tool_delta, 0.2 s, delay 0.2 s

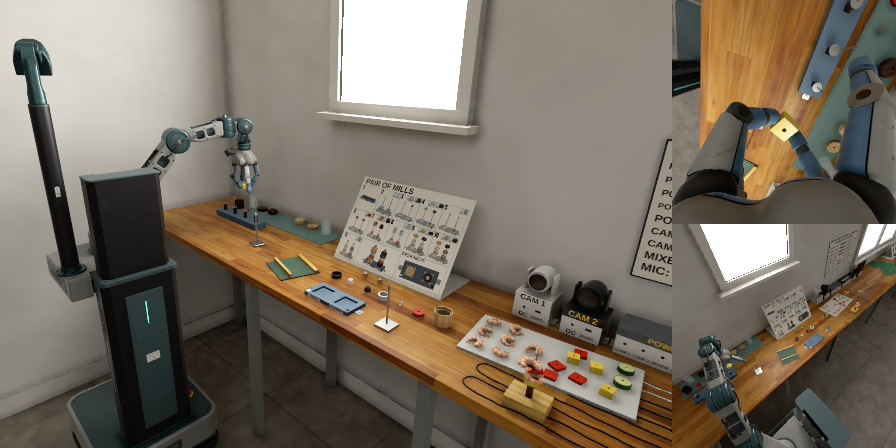R -400 471 1879, -1 100 0, 94 0 33, 23, tips 0 -22 158, 107 0 150, 0 21 157, -106 0 151. Base. Camera 1558, 1 33 94, 100 -2 0

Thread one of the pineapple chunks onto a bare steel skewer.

R543518535500500515485t500505498i501500500m500493497r500500500 B500500500
